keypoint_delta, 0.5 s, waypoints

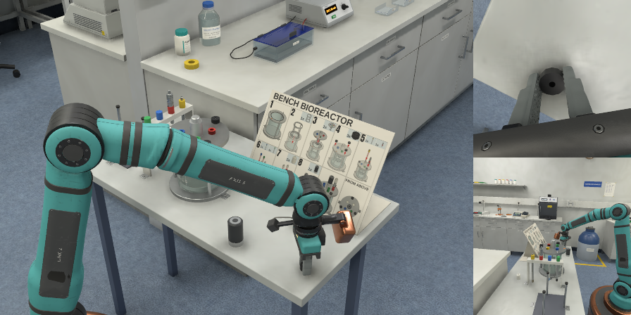R 149 1058 1091, 0 100 0, -12 0 99, 26. Camera 1072, -1 55 84, 100 3 0

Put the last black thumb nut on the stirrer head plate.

R499481501499501525503501474
